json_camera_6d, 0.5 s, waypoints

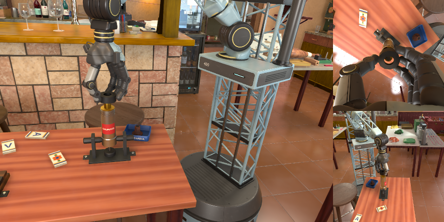R -201 -58 814, -6 90 44, 64 -30 70, 53, tips 0 -38 175, 30 26 177, 0 38 179, -30 25 177. Camera 570, 6 -90 -43
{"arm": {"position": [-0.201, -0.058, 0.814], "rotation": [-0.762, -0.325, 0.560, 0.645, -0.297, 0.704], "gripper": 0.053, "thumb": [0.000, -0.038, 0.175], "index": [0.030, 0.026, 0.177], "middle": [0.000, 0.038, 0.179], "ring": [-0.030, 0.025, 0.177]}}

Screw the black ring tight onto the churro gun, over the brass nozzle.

{"arm": {"position": [-0.203, -0.053, 0.814], "rotation": [-0.762, -0.325, 0.560, 0.645, -0.296, 0.705], "gripper": 0.038, "thumb": [0.000, -0.026, 0.173], "index": [0.030, 0.023, 0.176], "middle": [0.000, 0.022, 0.175], "ring": [-0.030, 0.023, 0.176]}}
